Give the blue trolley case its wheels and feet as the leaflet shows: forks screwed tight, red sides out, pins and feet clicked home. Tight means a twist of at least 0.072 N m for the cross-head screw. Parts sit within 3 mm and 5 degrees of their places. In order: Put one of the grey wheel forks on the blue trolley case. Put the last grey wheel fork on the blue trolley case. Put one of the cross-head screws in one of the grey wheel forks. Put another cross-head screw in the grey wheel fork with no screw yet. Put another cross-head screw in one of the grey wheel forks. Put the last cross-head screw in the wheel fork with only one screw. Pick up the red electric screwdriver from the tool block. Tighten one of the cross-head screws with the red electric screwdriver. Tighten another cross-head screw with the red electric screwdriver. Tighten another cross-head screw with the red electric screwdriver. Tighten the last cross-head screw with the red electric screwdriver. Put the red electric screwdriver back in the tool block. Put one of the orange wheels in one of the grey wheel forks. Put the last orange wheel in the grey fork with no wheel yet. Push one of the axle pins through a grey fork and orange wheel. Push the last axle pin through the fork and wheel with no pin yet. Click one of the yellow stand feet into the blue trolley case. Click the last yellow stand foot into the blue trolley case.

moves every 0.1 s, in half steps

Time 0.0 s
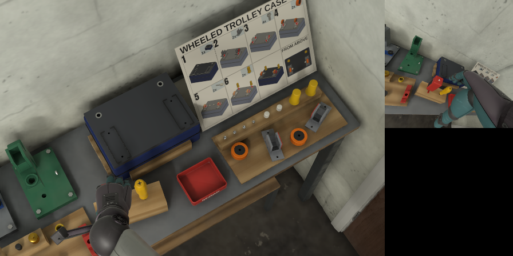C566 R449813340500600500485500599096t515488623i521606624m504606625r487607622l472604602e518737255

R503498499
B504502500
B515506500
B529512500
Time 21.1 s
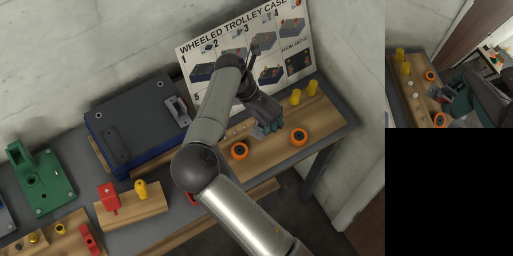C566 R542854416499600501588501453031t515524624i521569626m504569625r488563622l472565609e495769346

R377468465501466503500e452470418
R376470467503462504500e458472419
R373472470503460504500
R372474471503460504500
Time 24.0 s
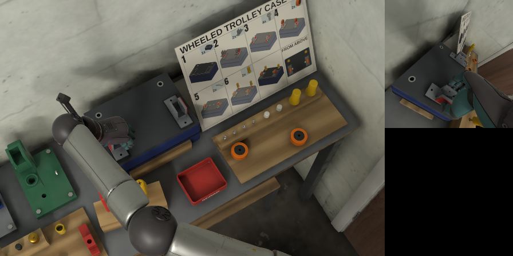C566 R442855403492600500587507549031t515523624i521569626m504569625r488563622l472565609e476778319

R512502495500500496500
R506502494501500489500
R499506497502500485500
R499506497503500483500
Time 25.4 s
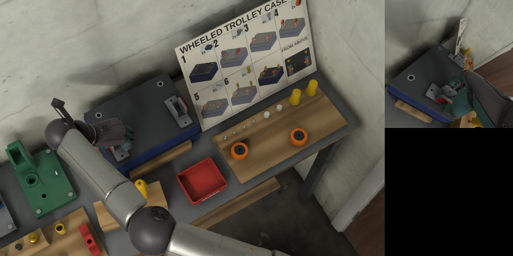C566 R442856403501600501587498549032t515523624i521569626m505570625r488563622l472565609e475785321

Rt500497500i500503500m500503500r500504500l500504500
Rt500495500i500505500m500505500r500506500l500506500
Rt500494500i500508500m500507500r500512500l500513500
Rt500496500i500506500m500505500r500511500l500512500
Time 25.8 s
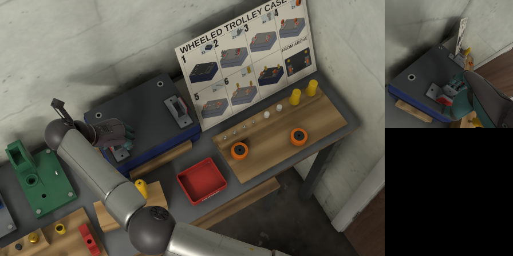C566 R441857403501600501587498549044t515517624i521576626m505576625r488572622l472574609e475785321

Ri500503500
Rm499500500
Ri500499500
hold
Rt500501500
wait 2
R503480499
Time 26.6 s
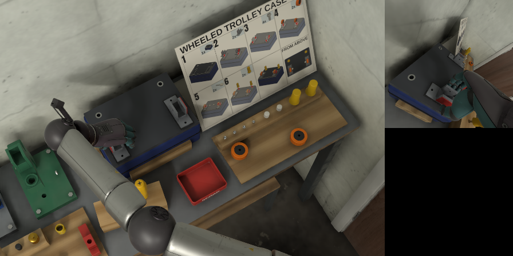C566 R441857403501600501587498549045t515517624i521577626m504577625r488577622l472580609e475785321

R502462497
R502450497
R502452497
R503466499
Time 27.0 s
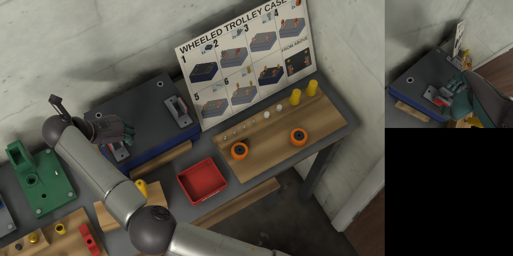C566 R441851403501600501587498549045t515517624i521577626m504577625r488577622l472580609e476781320

hold
hold
hold
hold
Rt500497501i499504501m500496498r500499499
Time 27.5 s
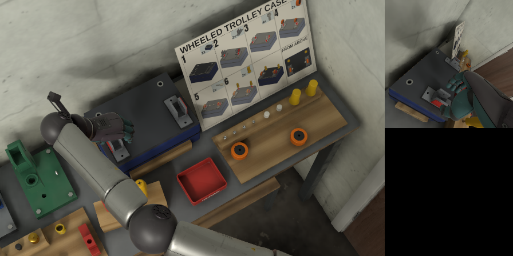C566 R441848403501600501587498549045t515517624i521577626m504577625r488577622l472580609e476780321

Rt500488502i498514502m501480487r500486494l501494500
Rt500478501i496523500m501472472r501467475l504475492
Rt500475498i495523497m502472458r502465456l507459471
Ri496515496m501486464r501479453l506467455
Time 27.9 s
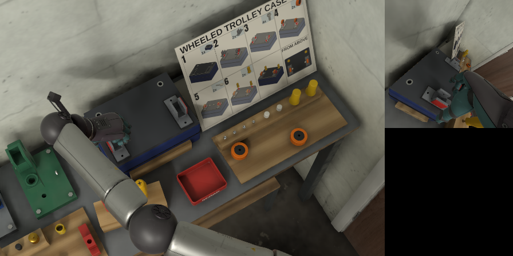C566 R441848403501600501587498549065t515494625i517601625m505545590r488541588l478545592e476780321

Rm500495479r500494470l502485461
Rm501498493r500500487l500499478
Rm501500496r501501497l501500495
R504496497t501505501i500494500r501500498l501500497
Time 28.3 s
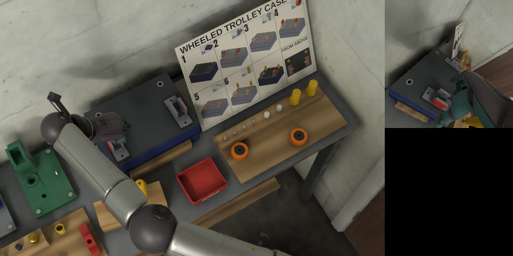C566 R441848403501600501587498549069t515488623i515602625m506543575r490540567l479538562e476780321

R513486498t501511501i500488500
R527474501t500514500
R556474506t500512497i500489491
R584484510t500511491i501487482
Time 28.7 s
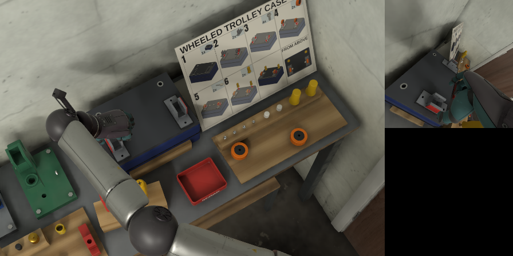C566 R447845404501600501587498549046t515504623i515585621m507544574r490540566l479539560e476776319

R605502513t501513484i501489484e506452464
R617514516500496500500t501510485i501491490e506458469
R624526517500488500500t501512490i501490498
R624532517500478500500t500511496i501488500
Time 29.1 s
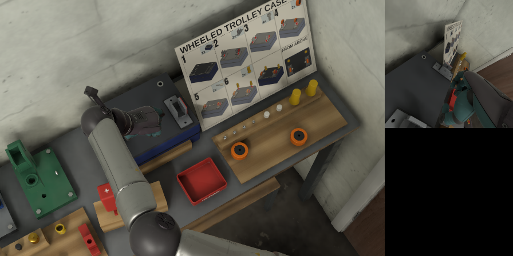C566 R466848407501600501585499553024t517518607i517572608m507544574r490540566l479539560e478768313

R622538516500470500500t501511499i501495500
R620540515500464500500t501509500i501495500
R619546517500460500500t500502499i501494498m500500499r500500499l500500499
R619548517500458500500t500497500i500497500m499500500r500501500
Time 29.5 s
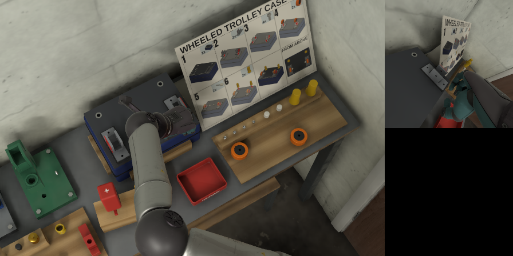C566 R487855410500600500572499570011t517528606i518564607m507544574r490540566l479539560e481760312

R616552517500456500500t500499500
R613556515500456500500t500502501r500500501
R610562516502458501500t500504500
R605566513502462501500t500507497i501493497m500500499r500500499
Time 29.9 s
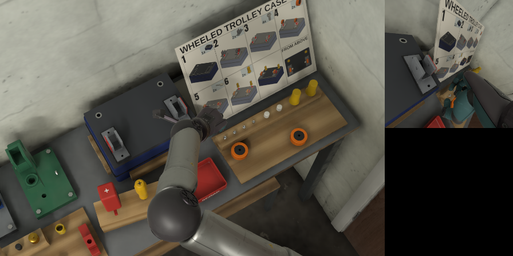C566 R506866413500600500551500586011t517528607i518564608m506544574r490540566l479539559e487755320

R594568512502466501500t500502500i500500499m500500501r499500500
R577566509499472502500i500501500m500500501
R553558507499480502500l500500501
R530544503500488500500t500499500
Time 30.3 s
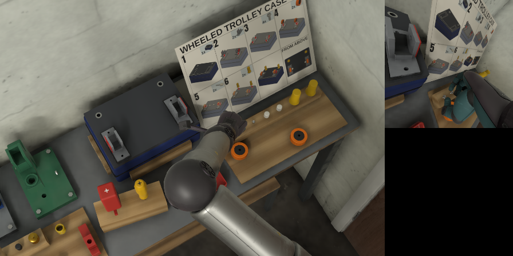C566 R519877415500600500537500593009t517530607i518564607m506544575r489540566l478539560e495756335

R513526501r501500500
hold
R503502499
hold
hold
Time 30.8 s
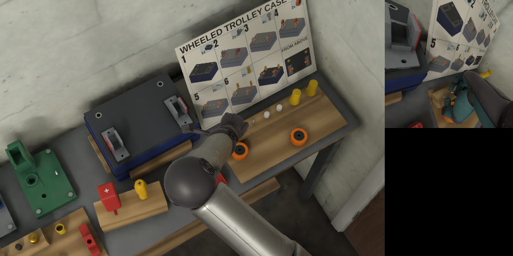C566 R520879415500600500536500593009t517530606i518564607m506544575r490540566l478539560e495758337

R502510501501498503500
R502522501
R502528501
R502526501500500500500
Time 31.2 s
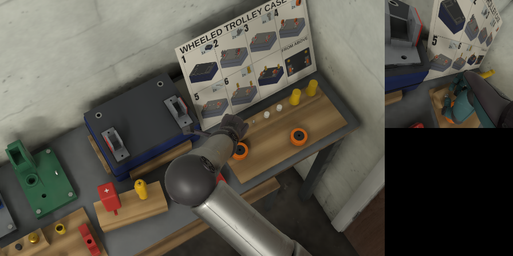C566 R520882415499600500535500594009t517530606i518564607m506544575r490540566l478539560e495760339

hold
hold
hold
R501502498t500505500i500496501
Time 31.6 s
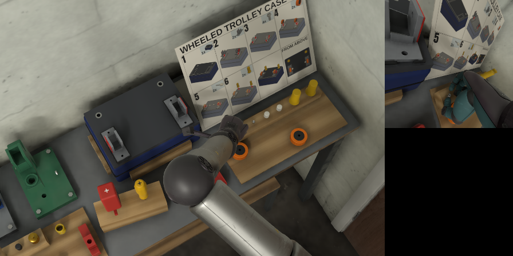C566 R520884415500600500535500594009t517530606i518564607m506544575r490540566l478539560e494762340

hold
Ri500496501
Ri500495500
hold
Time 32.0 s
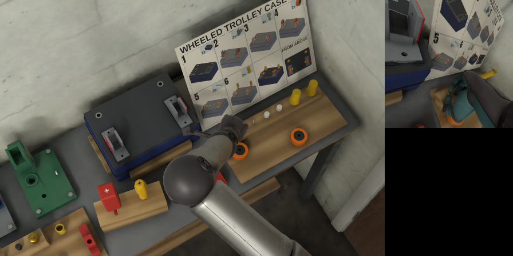C566 R519884416500600500535500594002t517535606i518559607m506544574r490540566l478539560e494762340

Rt500501500i500495500
Rt500502500i500496500
Rt501498500i500500501
Rt501499499i500500499m500500498r500500499l500501499
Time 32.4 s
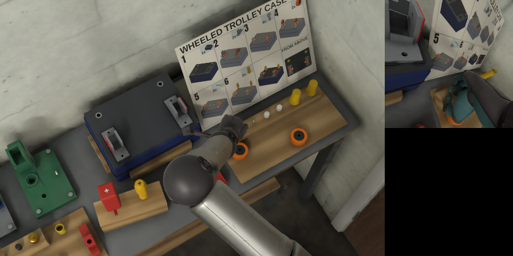C566 R519884416500600501535500594001t517534606i518557608m506544574r490540566l478539560e494762339

Rm500500497r500500498l501501498
Rt500501500i500498500r500500497
Rm500500498l500500498
Rt500501500
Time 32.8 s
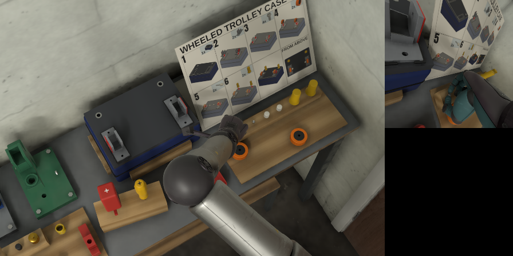C566 R519884416500600500535500594001t518534606i519557607m506544571r491540563l479540558e494762339

Rm500500499
R502500497r499501499
R502492497t500501500l501500499
R502480497
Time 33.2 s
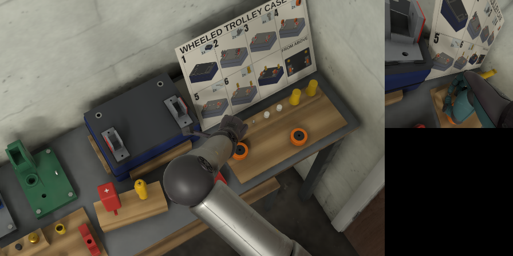C566 R519884415500600500535500594001t518534606i519556608m506544571r490541562l479539557e494762339

R502466497500504500500t500502500
R497450498500510500500
R481432501500522500500i500498499
R461416503500534500500
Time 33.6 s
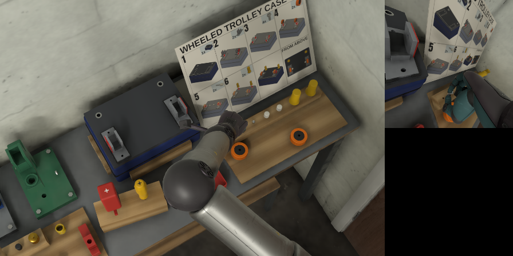C566 R518875415500600500542500591000t518535606i519556608m506544571r490541562l479539556e494757335

R439408507500548500500
R421408506500556500500
R407416507500558500500
R401430509500556500500
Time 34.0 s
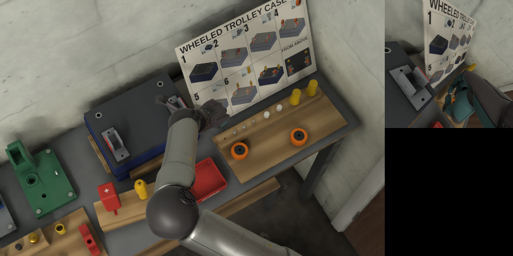C566 R504860417499600500569500573000t518535607i519556607m506544571r490541562l479539556e486758322

R409454506500546500500
R426480504498534499500
R455506502498522499500
R478520502
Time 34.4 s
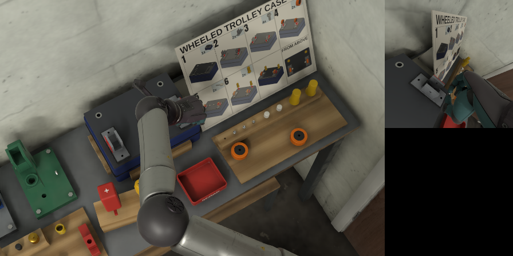C566 R491857418500600500582500557000t518535607i519556607m506544571r490541562l479539556e481765320

R496520500
hold
hold
hold
R502504501505500498500
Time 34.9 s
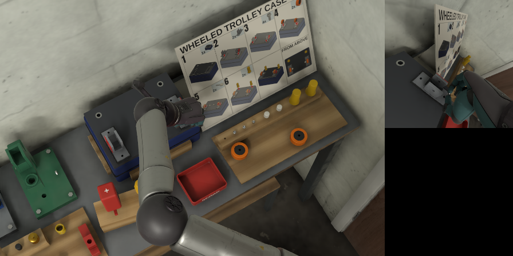C566 R491859418500600500582500557000t518535607i519556607m506544571r490541562l479539556e481767321

R502508501511500497500
R502512501513500498500
R501510498510500499500
R503510499
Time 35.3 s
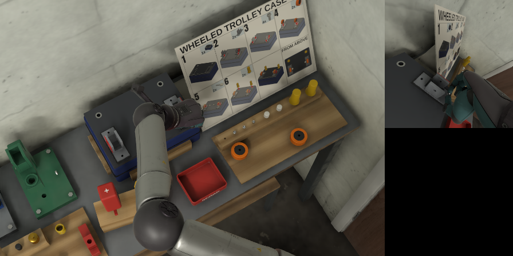C566 R491861419501600506582496557000t518535607i519556607m506544571r490541562l479539556e479770319

R503510499
hold
hold
hold
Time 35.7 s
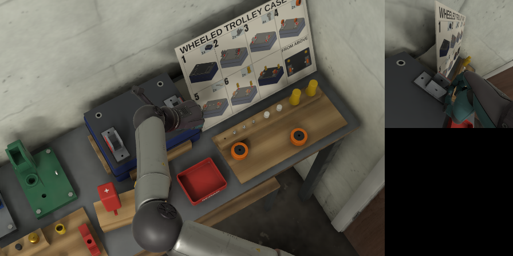C566 R491862419502600506582495557000t518535607i519556607m506544571r490541562l479539556e478771319

R503500499
R504502497
R502504497
R502504497
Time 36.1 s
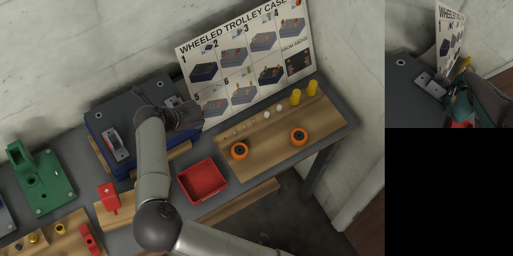C566 R491863419501600506582495557000t518535607i519556607m506544571r490541562l479539556e478771319

hold
Ri500499500
hold
hold
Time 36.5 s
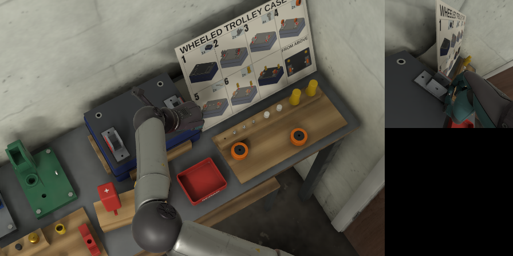C566 R491863419501600507582495557000t518535607i519556608m506544571r490541562l479539556e478772319

hold
hold
hold
R504500497
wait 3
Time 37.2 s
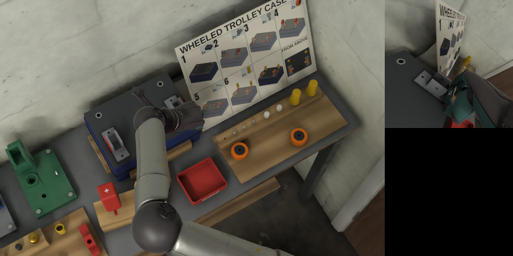C566 R491863419501600507582495557000t518535607i519556608m506544570r490541562l479539556e478772319

Rt500501500
Rt499500500i500499500
Rt500498500i500502500
R504498500t500495500i499505500
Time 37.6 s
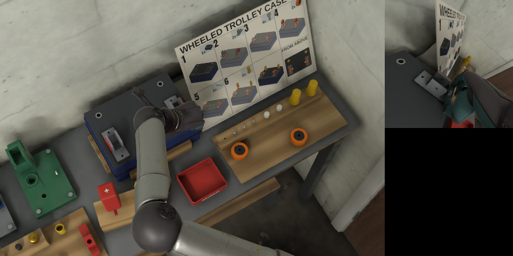C566 R491863419502600506582495557001t518534606i519556608m506544570r490541562l479539556e478772319

Rt500495501i499505500
R503498499
Rt500498500
Rt500498500
hold
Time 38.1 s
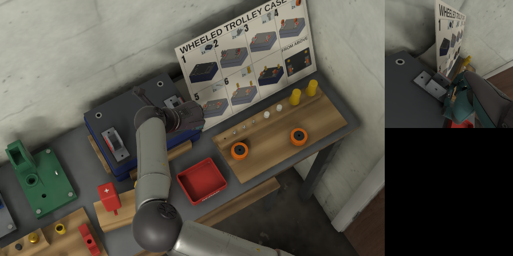C566 R491863419501600506582495557008t518530606i518561608m506544571r490541562l479539556e478771319

hold
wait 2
R504482497t500498501i500503500m500500502r500500502l500500501
R510466499500496500500t500498500l500500502
R532462500500490500500t500501500m500500502
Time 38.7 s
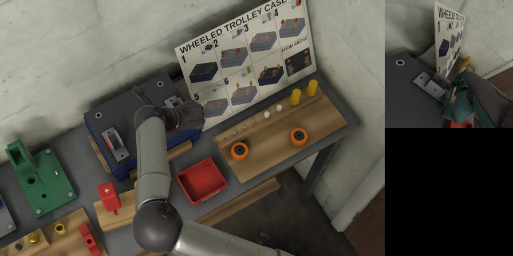C566 R492861419501600506582495557011t518528607i518563608m506544572r490541564l479539557e479770319

R560474499497480501500m500500502r500500502l500500502
R592500499496466500500
R615524500495454502500
R624548501496444500500m500500501
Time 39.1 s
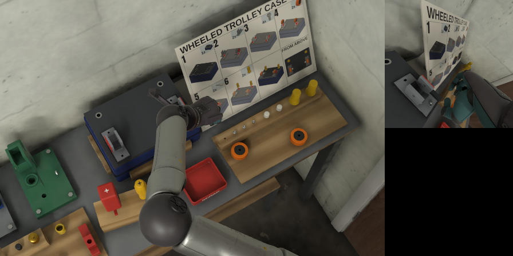C566 R505860419500600504571497571009t518529607i518564608m506544574r490541565l478539559e484761321

R622562500496442500500r500499501
R604574499496446500500
R583578499496452500500
R554570498497466501500
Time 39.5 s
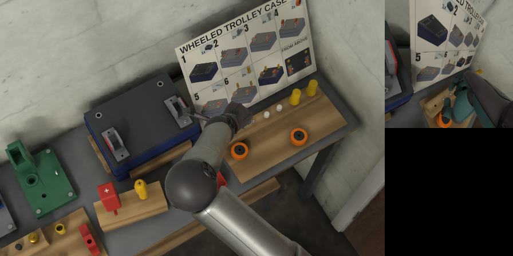C566 R523872419500600501545499590009t518530607i518564608m506543574r490540566l478539559e497754336

R529554498498478499500
R511532497500490500500
hold
R503502499
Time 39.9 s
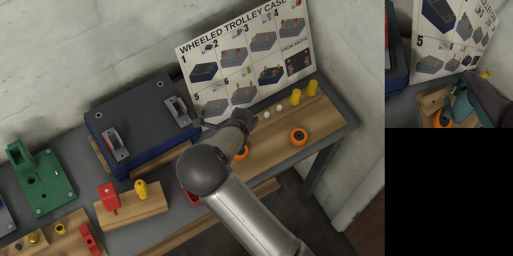C566 R527879419500600500535500593009t518530607i518564608m506543574r490540566l478539559e500757343

hold
hold
R502510501
R499522502500498500500
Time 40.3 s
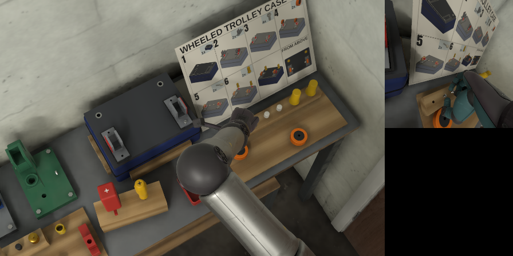C566 R527880419500600500536500593009t518530607i518564608m506543574r490540566l478539559e500757343

R500528500
R502524501
R503514499
hold
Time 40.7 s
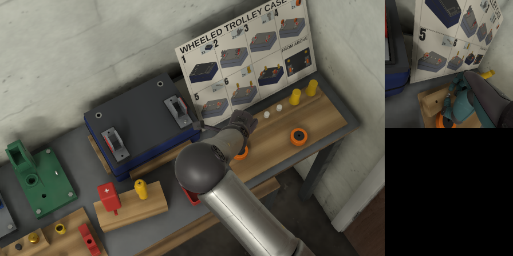C566 R527884419500600500535500594009t518530607i518564608m506543574r490540566l478539559e499761345

hold
Rt500505500i500495500
hold
hold
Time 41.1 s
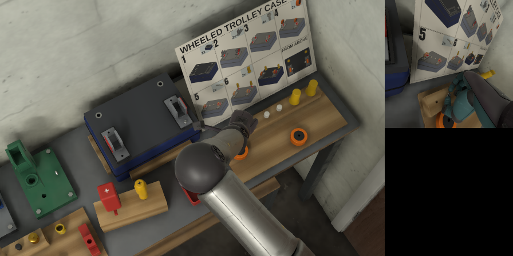C566 R527884419500600500535500594003t518533606i518560607m506543574r490540566l478539559e499761345

Ri501496501
Rt500502500i501496501
Ri501496501
hold
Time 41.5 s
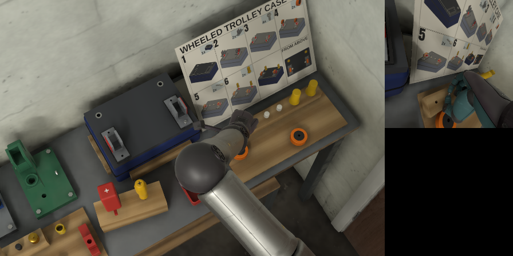C566 R527884420500600500535500594000t518535607i519557608m506544574r490540566l478539559e499761345

Rt500499499i500499499m500500499r500500499l501500499
Rm500500498r500501498
Rt500501499i499498499m500500497r500500497l501500498
Rl500500498
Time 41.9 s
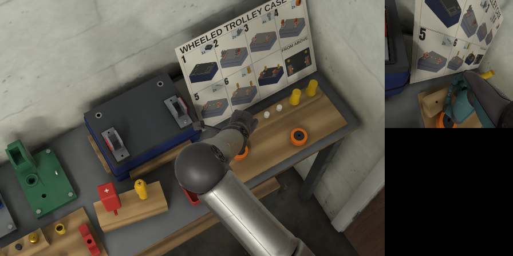C566 R527884419500600500535500594001t517534606i519556607m506544572r490540564l479539558e499761345

Rm500500498r500500498
Ri500499500
Rr500501499
hold
R502492497
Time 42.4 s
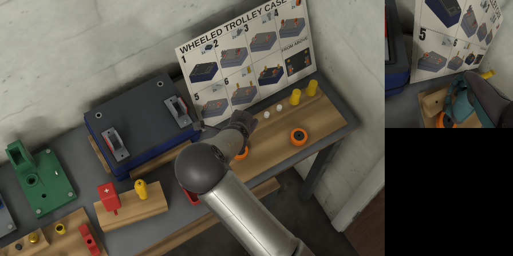C566 R527884419500600500535500594000t517534606i519556607m506544571r490541563l479539557e499761345

R500480496
R497464496500502500500
R490452494500504500500
R466442488500508500500
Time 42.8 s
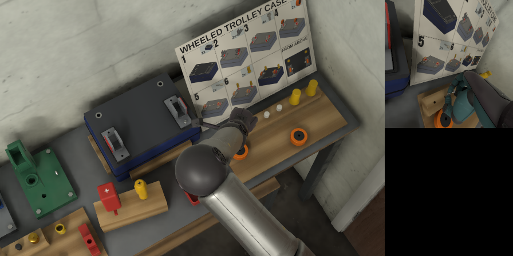C566 R526878419500600500536500593000t517534606i519556607m506544571r490541563l479539557e500757343

R439434477500512500500
R414432470500516500500
R398434465500520500500e445490398
R388440462500522500500e447500399
